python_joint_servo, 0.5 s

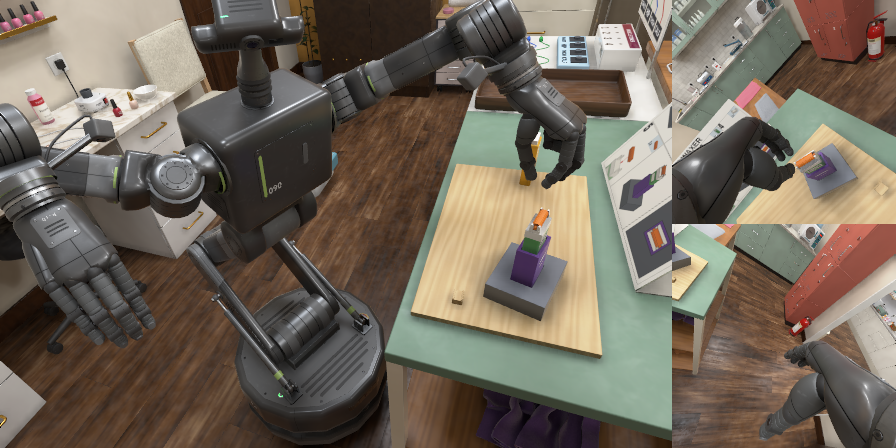R joints 59 129 -19 121 123 -69 14, 306 -413 1093, 0 0 -100, 100 0 0, 96, tips 15 -12 123, 21 106 124, 4 106 125, -13 107 122, -28 104 102. L joints 129 30 -91 87 81 -89 64, 580 125 1088, 0 0 -100, -99 -14 0, 9, tips 15 -35 124, 24 -59 126, 6 -60 126, -10 -41 62, -22 -40 57. Torso joints 181. Base. Camera 767 -435 1466, -59 49 -64, 70 70 -11
right.servo_j([1.027, 2.255, -0.330, 2.118, 2.143, -1.204, 0.247])
right.gripper.move(0.096)
right.move_thumb(0.015, -0.012, 0.123)
right.move_index(0.021, 0.106, 0.124)
right.move_middle(0.004, 0.106, 0.125)
right.move_ring(-0.013, 0.107, 0.122)
right.move_little(-0.028, 0.104, 0.102)
left.servo_j([2.253, 0.527, -1.585, 1.522, 1.420, -1.554, 1.114])
left.gripper.move(0.009)
left.move_thumb(0.015, -0.035, 0.124)
left.move_index(0.024, -0.059, 0.126)
left.move_middle(0.006, -0.060, 0.126)
left.move_ring(-0.010, -0.041, 0.062)
left.move_little(-0.022, -0.040, 0.057)
torso.move(0.181)
base.move(0.000, 0.000, 0.000)

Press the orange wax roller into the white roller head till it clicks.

right.servo_j([1.024, 2.252, -0.336, 2.123, 2.138, -1.199, 0.250])
left.servo_j([2.370, 0.568, -1.530, 1.575, 1.526, -1.678, 1.115])
left.gripper.move(0.029)
left.move_thumb(0.015, -0.025, 0.125)
left.move_index(0.024, -0.069, 0.126)
left.move_middle(0.006, -0.069, 0.126)
left.move_ring(-0.010, -0.040, 0.066)
left.move_little(-0.021, -0.039, 0.059)
torso.move(0.183)
